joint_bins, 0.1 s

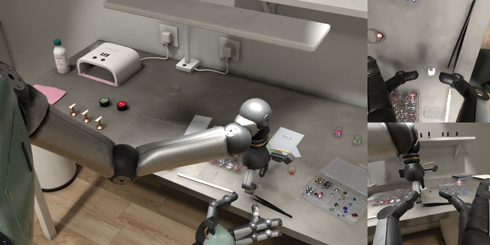R joints 26 20 -83 93 46 -2 119, 554 112 91, 81 56 18, 58 -82 -1, 40, tips 0 -30 145, 23 99 133, 0 28 146, -23 99 133. L joints 35 6 -16 78 42 -110 15, 645 236 19, 9 0 -100, -72 -69 -6, 36, tips 0 28 129, 23 -100 131, 0 -26 131, -23 -102 129. Torso joints 654. Camera 283 -529 860, 17 78 -60, 97 -24 -4

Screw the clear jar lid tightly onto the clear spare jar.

128 128 128 128 128 128 128 82 128 128 128 128 128 128 128 128 128 128 128 128 125 127 131 132 123 130 118 73 128 128 128 128 128 128 128 128 128 128 128 128 128
